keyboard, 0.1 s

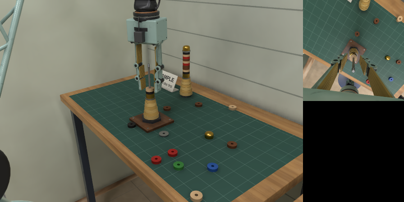R -24 383 978, 0 100 0, 86 0 -51, 54. Camera 1343, -2 42 91, 100 4 0

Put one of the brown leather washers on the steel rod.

> d4 r2 w7
